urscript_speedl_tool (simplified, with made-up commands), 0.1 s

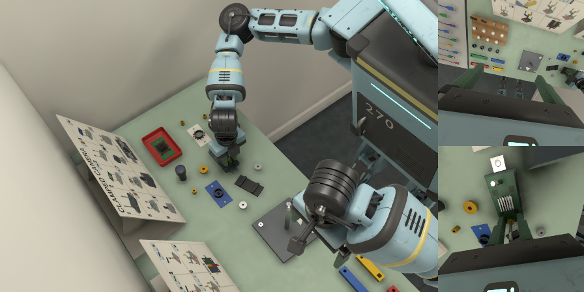R -75 1166 724, 0 100 0, 81 1 58, 26. L 120 803 305, 0 100 0, -58 0 81, 110. Base. Camera 1208, -8 83 55, 100 9 0

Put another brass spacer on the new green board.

right: speedl(in_tool([0.001, -0.001, -0.163, 0.00, 0.00, 0.00]), a=5)
right: rq_move(195)
left: speedl(in_tool([0.000, 0.000, 0.000, 0.00, 0.00, 0.00]), a=5)
left: rq_move(0)
set_base([0.000, 0.000, 0.00])
